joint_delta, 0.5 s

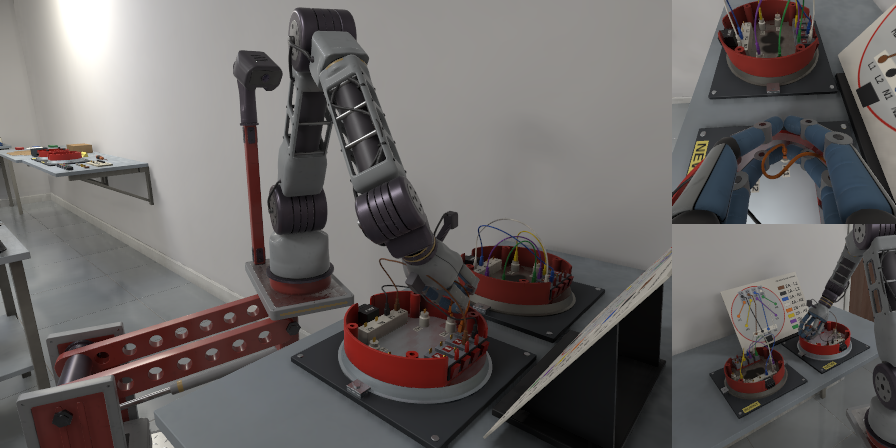R joints 91 27 111 43 68 -48, 464 -452 81, 64 23 -73, 35 -94 1, 0, tips 18 -8 147, 18 8 147, -18 8 146, -18 -7 146. Torso joints 285. Base. Camera 23 -1037 414, 34 90 -27, 93 -36 -2

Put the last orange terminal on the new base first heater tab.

R500507499501496495501t500500500i500500500m500449450r500550450
